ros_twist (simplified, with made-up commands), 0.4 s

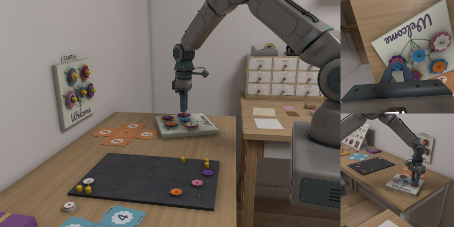R 582 -264 860, 1 -1 -100, -14 99 -1, 26. Base. Camera 199 814 1175, 37 -89 -28, -93 -38 -2

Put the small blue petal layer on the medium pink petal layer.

twist: {linear: {x: 0.000, y: 0.000, z: -0.010}, angular: {x: 0.00, y: 0.00, z: 0.00}}
gripper: {position: 0.026}
cmd_vel: {linear: {x: 0.000, y: 0.000}, angular: {z: 0.000}}
